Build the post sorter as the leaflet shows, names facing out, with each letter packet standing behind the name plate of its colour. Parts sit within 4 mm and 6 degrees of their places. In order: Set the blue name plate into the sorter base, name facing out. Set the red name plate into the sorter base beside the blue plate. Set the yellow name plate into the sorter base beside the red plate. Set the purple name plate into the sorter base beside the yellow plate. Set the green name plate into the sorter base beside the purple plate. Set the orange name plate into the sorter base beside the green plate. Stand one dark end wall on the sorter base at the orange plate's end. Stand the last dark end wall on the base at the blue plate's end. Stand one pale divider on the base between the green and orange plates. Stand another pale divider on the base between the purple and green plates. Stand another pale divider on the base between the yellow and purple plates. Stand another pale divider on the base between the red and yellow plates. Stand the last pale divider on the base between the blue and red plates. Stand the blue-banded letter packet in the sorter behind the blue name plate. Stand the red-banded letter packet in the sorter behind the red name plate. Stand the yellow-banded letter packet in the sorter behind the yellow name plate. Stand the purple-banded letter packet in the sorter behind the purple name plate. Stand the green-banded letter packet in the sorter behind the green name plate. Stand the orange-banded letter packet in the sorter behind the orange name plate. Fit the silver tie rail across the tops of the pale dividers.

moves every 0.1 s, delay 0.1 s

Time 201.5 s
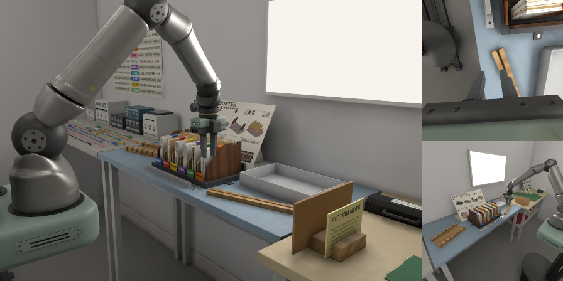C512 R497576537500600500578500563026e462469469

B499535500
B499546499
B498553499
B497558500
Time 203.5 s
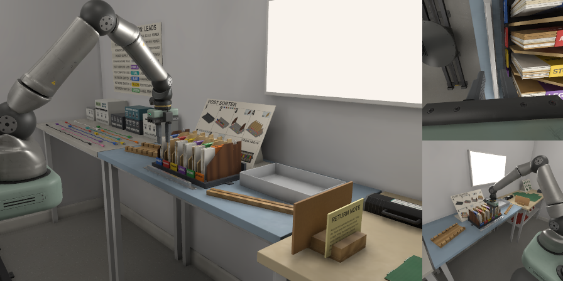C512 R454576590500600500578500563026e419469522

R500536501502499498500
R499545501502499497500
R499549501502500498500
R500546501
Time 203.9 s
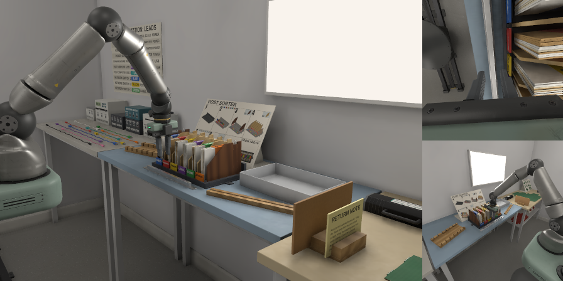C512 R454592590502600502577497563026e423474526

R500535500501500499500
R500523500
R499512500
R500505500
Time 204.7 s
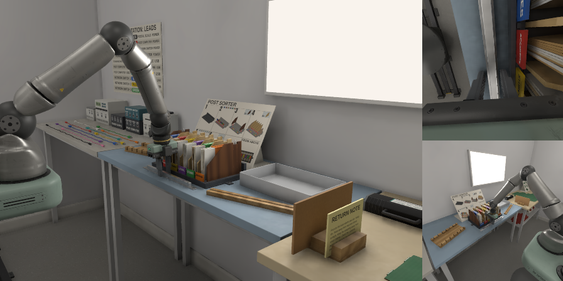C512 R453609591504600504577495563026e428482533

R500501500
hold
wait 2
R500491500
R500480500
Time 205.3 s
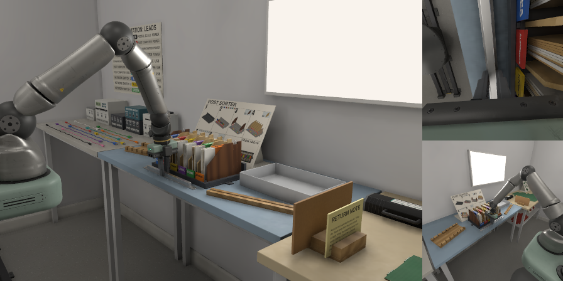C512 R454609590503600504577495563011e428482533

R500466500
R500456500
R500451500
R501450500
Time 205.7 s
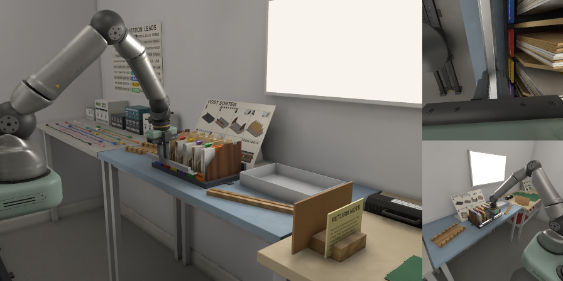C512 R454592590504600504577494563011e424475528

R502450502
R505452504e487487488
R513455509499500500500
R522460514
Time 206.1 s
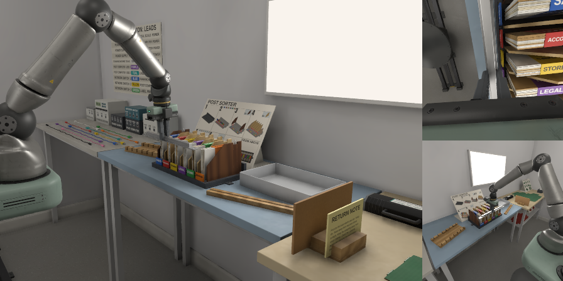C512 R455571592504600504577495563011e416467521

R529471521
R536482525500500501500
R540491528499500501500
R541497528499500501500
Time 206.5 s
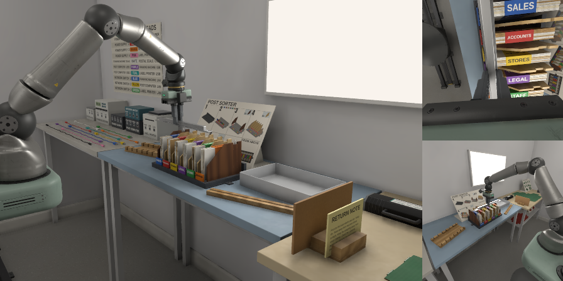C512 R470559601502600503578497563011e420471525

R540501529
R539505528500500500500
R532513523
R524520517
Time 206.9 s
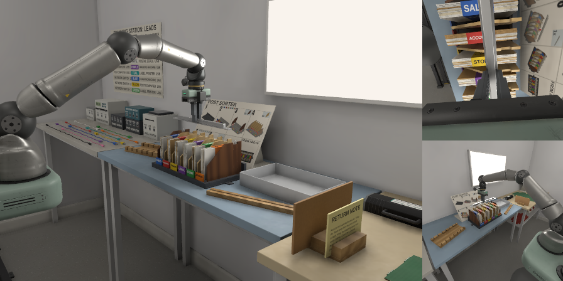C512 R487560614500600502577499563011e430489540

R514520510500500499500
R506517504
R502509501
R500503500500500500500
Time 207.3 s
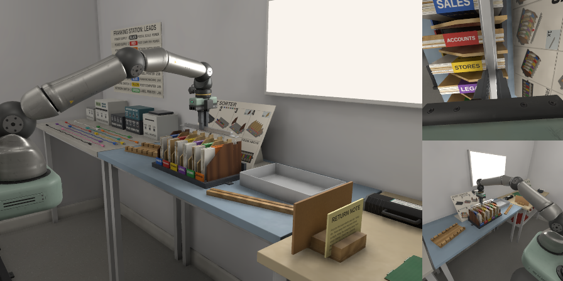C512 R492569617501600502577498563011e434501547

hold
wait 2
R500500500
R500502500
R500504499
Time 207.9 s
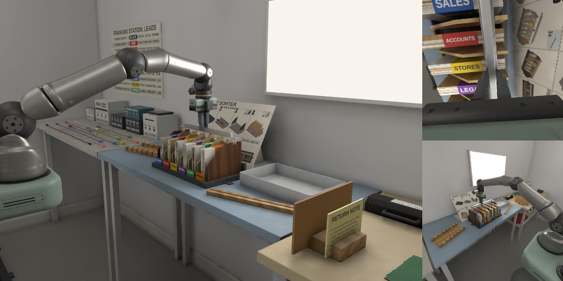C512 R492569618501600502577498563011e434501547

R500505499
R500505500
R500505500
R499504500
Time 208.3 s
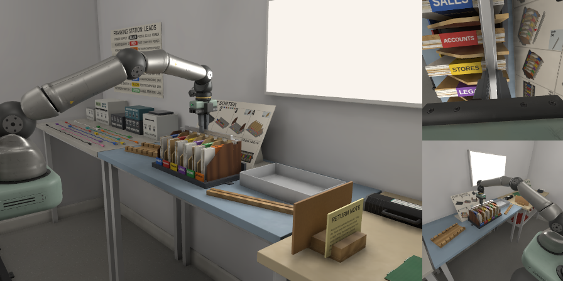C512 R492572617501600502577498563011e434502547

R500504500
R500504500
R500504500
hold
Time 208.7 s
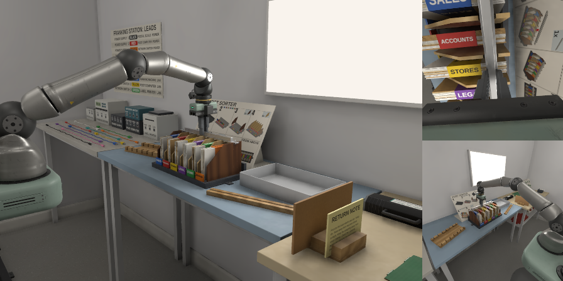C512 R492574617501600502577498563011e435502547

R500500500
hold
hold
R500500500500500500511
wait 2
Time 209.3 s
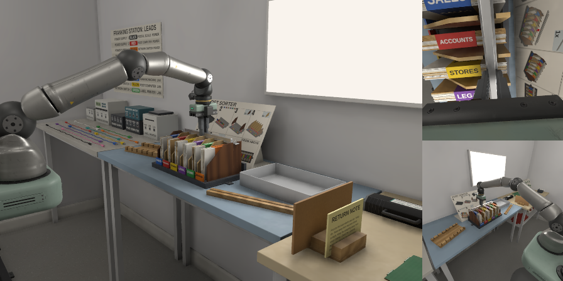C512 R492575617501600502577498563016e435502547

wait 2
R500499500
R500495500
R500487500
R497478498
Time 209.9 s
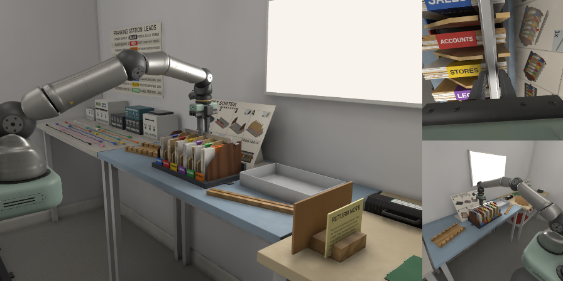C512 R492574617501600502577498563022e435502547

R492469494
R485467487e493471481
R475475479e490462470
R468484472500500500518
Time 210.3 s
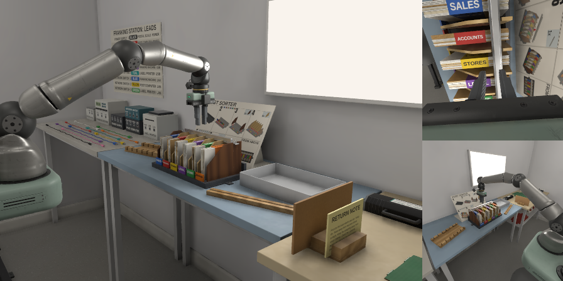C512 R488561615501600502577498563022e432493543

R462488469
R461491469
R463493469
R467494473
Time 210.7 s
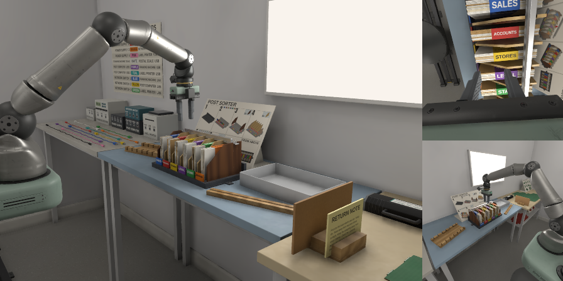C512 R472555601502600502577498563040e423474527

R476495480
R486497488
R494499495
hold
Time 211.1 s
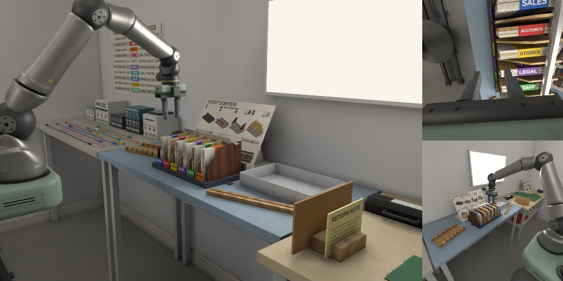C512 R461553592501600502577498563040e414465520

hold
hold
hold
hold
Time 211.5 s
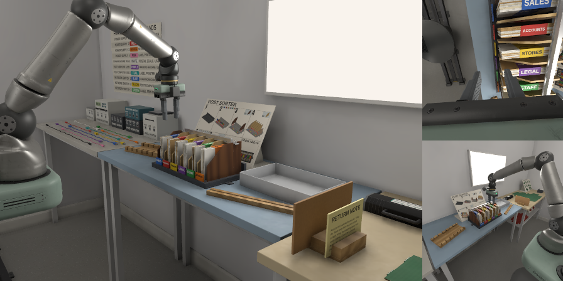C512 R461553592501600502577498563040e414464519

hold
hold
hold
hold
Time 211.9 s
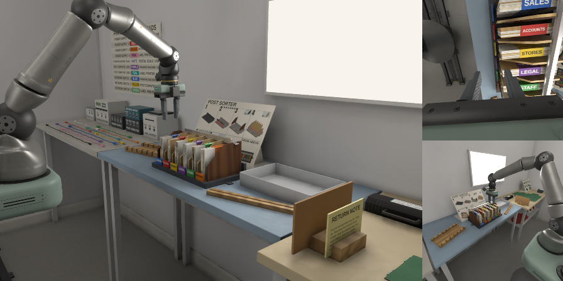C512 R461553592501600502577498563040e414465519

done
